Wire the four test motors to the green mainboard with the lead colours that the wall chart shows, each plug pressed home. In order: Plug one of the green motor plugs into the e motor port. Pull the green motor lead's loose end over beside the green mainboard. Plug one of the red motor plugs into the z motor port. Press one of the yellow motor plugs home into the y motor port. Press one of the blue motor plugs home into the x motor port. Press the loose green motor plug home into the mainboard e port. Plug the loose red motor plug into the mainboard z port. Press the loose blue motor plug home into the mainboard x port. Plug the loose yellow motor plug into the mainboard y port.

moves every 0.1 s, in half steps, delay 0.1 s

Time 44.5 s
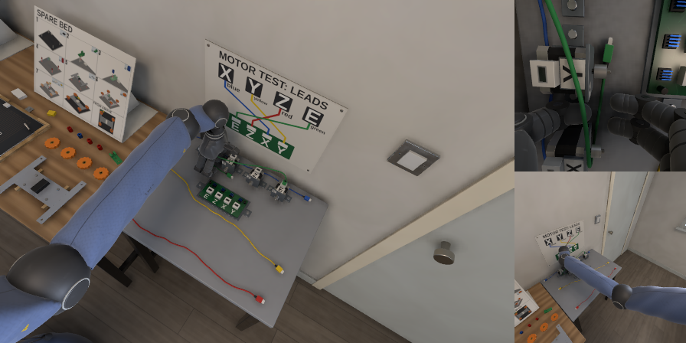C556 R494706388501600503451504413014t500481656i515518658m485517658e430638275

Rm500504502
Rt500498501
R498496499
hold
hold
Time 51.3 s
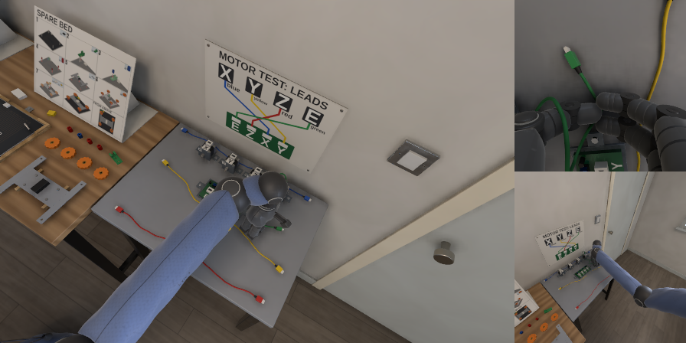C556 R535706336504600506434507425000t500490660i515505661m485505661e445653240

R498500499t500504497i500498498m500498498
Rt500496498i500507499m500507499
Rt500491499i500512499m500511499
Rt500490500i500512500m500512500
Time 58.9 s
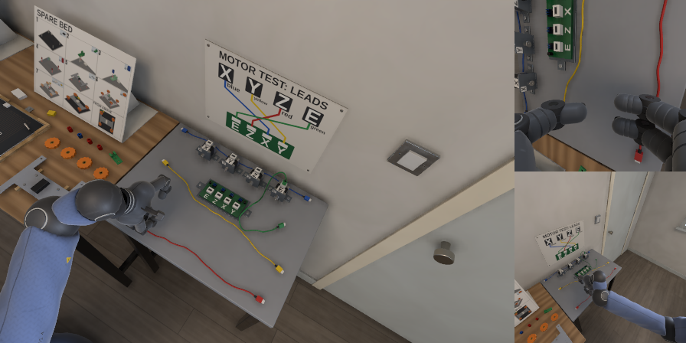C556 R458687338522589540459546421030t500473659i515525660m485526660e416673202

R426508506484498511500
R405516510476500516500
R400526510470502519500
R418536508471502517500
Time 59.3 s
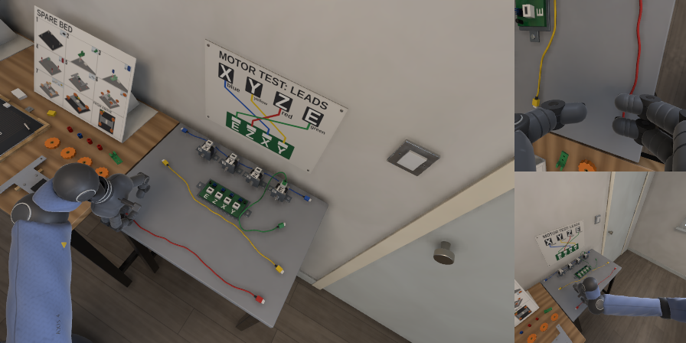C556 R440691339516595527456532416030t500473659i515526660m485526660e441665206

R439540507479502515500
R463534503487500511500
R481522500491500506500
R491510499
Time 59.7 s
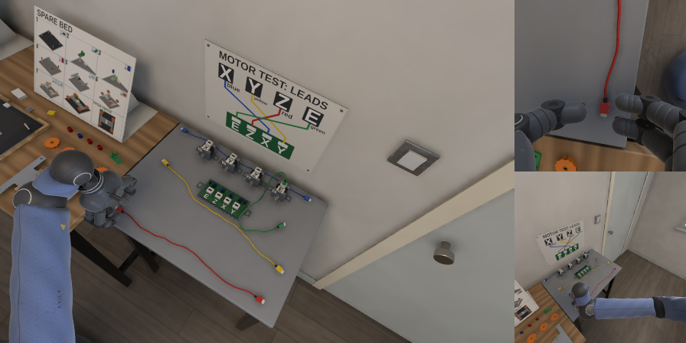C556 R429700340508599513453515413030t500473659i515526660m485526660e439664215

R497500501499500502500
hold
R498496499
R498500499i500499500m500499500
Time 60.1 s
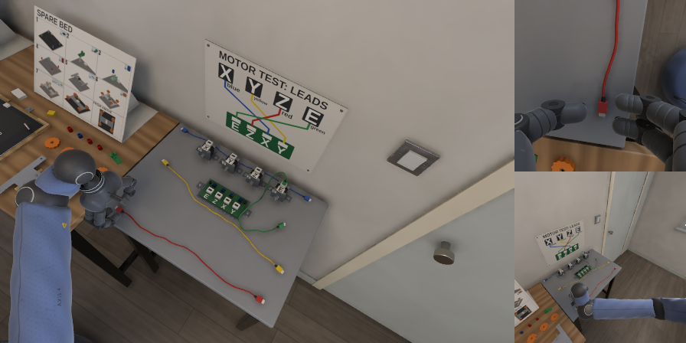C556 R429700340507599512453514413030t500473659i515526660m485526660e438665216

R499510497496502502500t500502499
R501516498495504504500
R501520498493504503500t500501499
R501520498493502503500t500502499i500498499m500499499
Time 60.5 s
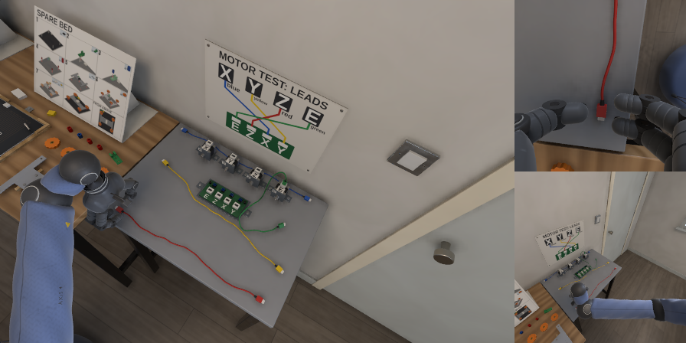C556 R429703340505599510452511413028t500475658i515525660m485525660e436665216

R501522498t500503499i500497499m500497499
R499522497500502500500t500504499i500497499
R497516498t500498501i500501501m500501501
R498508499t500499501i500500501m500500501
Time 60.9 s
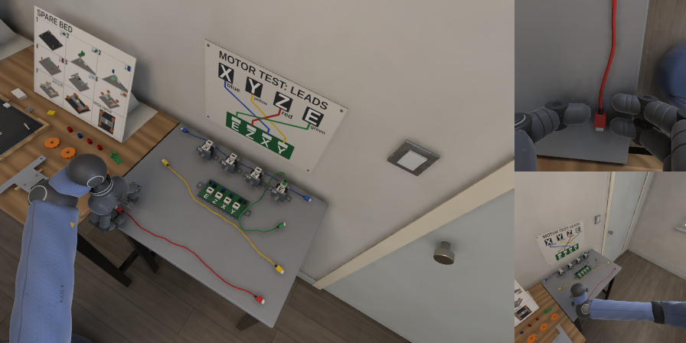C556 R430708340504600508450508414023t500477657i515522659m485523659e432666216

R497500501t500499501
hold
Rt500503499i500499500m500498500
Rt500504498i500497499m500497499
Rt500504498
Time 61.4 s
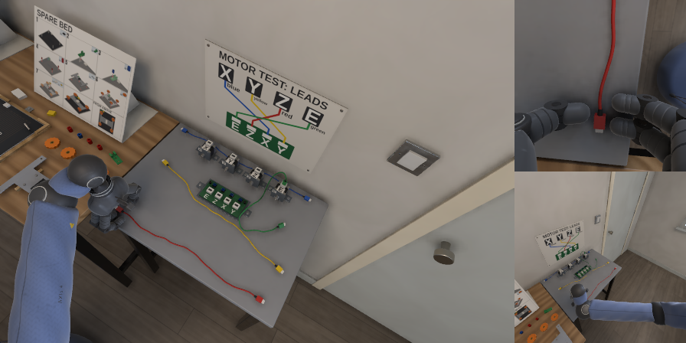C556 R430708340504600507450508414022t500478658i515522659m485522659e432666217

Rt500498501i500500501m500500501
R497496501t500502502i500497502m500497502
hold
Rt500504501i500496501m500496501
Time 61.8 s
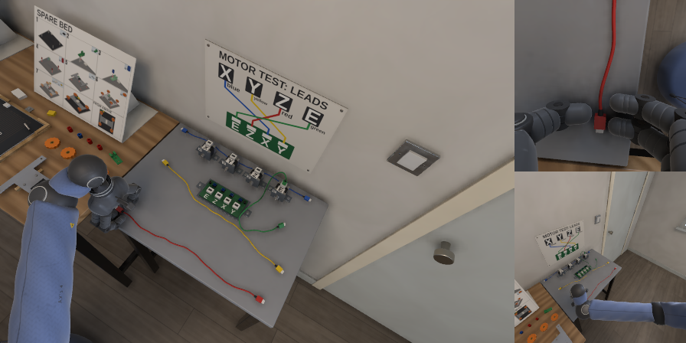C556 R430708340504600508450509414017t500480658i515519659m485519660e432666217

R498498499t500504500i500496500m500495500
Rt500504500i500496500m500495500
Rt500504500i500496500m500495500
Rt500498500i500496501m500501501
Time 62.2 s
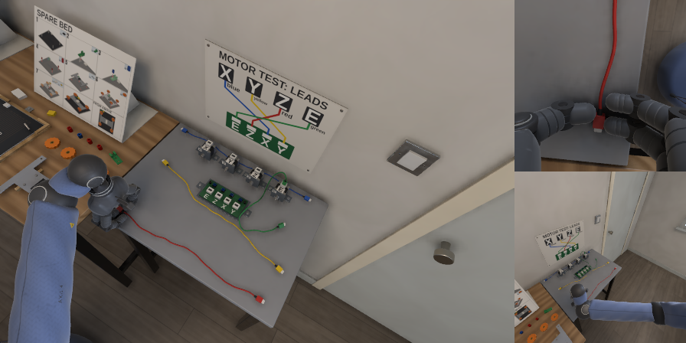C556 R430708340504600508450509414009t500484659i515515659m485515660e432666217

Ri500496501m500501500
Ri500495500
Rt500501500i500500499m500499500
Rt500504498i500500499m500497499
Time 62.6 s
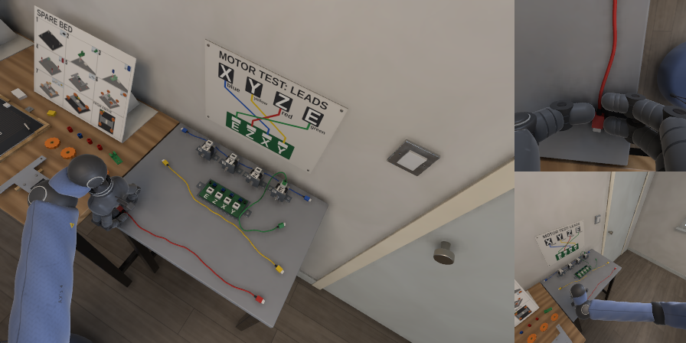C556 R430708340504600508450509414008t500482659i515509660m485515660e432666217

Rt500506498i500499499m500496499
Rt500505498i500498499
Rt500505498i500497499m500496499
Rm500495498
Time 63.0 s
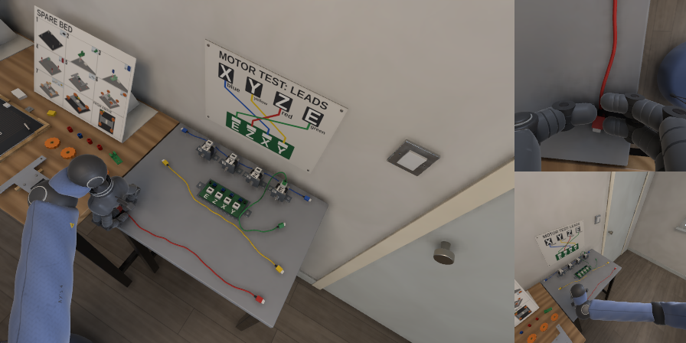C556 R430708340504600508450509414004t500485658i515509659m485514660e432666216

hold
hold
R498486499501498498500
R500472500502496497500
R505450503504490490500
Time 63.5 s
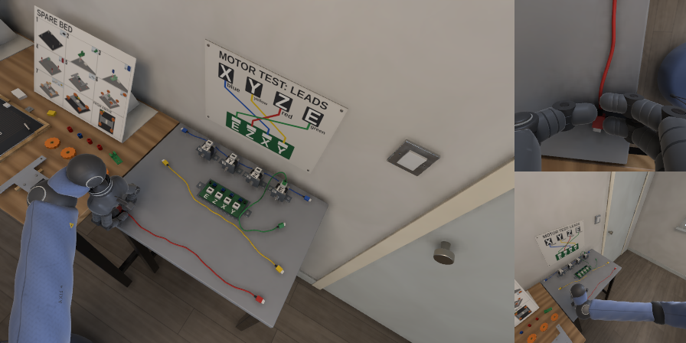C556 R430706340505600508452510413004t500485658i515508659m485514660e434666216

R512430503506482483500
R531412510509472473500
R549406516512466465500
R566408522514464462500
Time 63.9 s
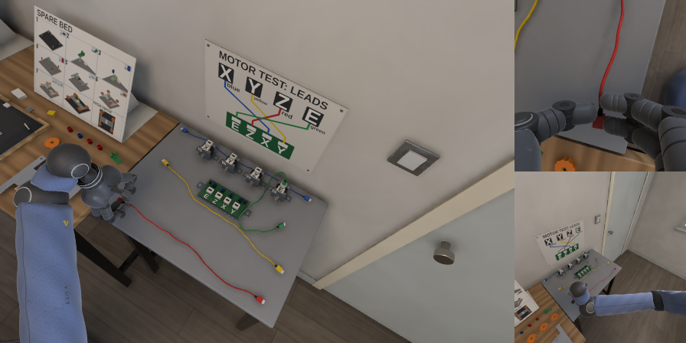C556 R437689343522596517471523407004t500485658i515508659m485514660e454657217

R576420525514464462500
R586432529514464462500
R592444533515464460500
R599454534517464461500
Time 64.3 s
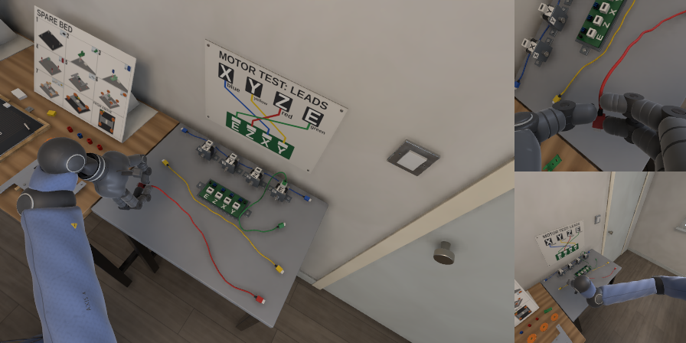C556 R456674349541584535505536407004t500485658i515508659m485514660e471648214

R601462534517466461500
R604472533516468458500
R607478535517468457500e453540427
R609488536517468457500e460534427
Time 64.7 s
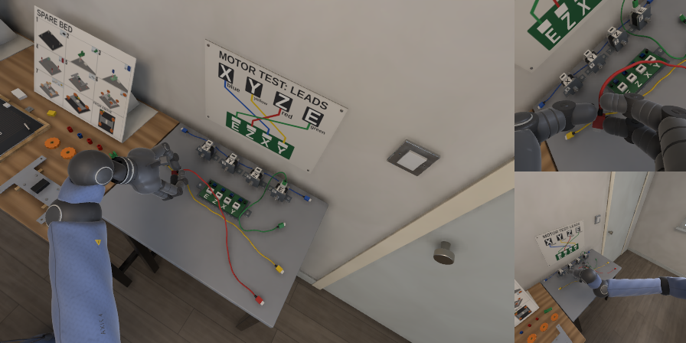C556 R475668357551569552534539414004t500485658i515509659m485514660e469650205

R609494536517470457500e493510435
R612502535517470457500e529484445
R612508535515470456500e549468455
R611516537514470457500e556462469
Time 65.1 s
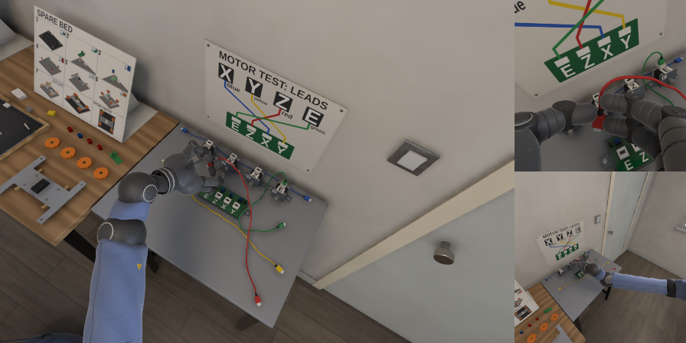C556 R502667367555543572566531431004t500485659i515509659m485514660e472650192

R610522539514470457500e556460485
R608534538513470456500e548462501
R600546535512472458500e536468517
R580552530510476464500
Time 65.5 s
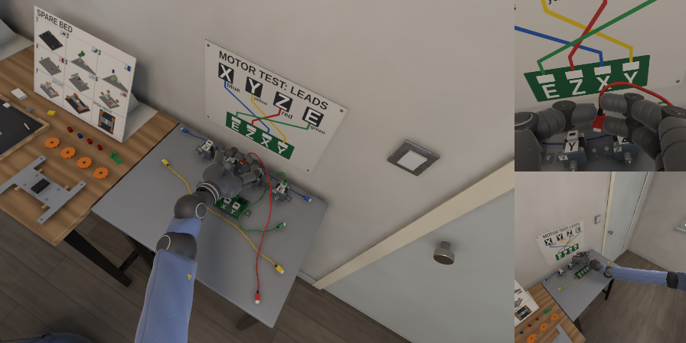C556 R521672376550523584583515447004t500485659i515509659m485514660e480644191

R556556523506480471500
R532548513505486480500
R515536507503494488500
R503518502500498496500
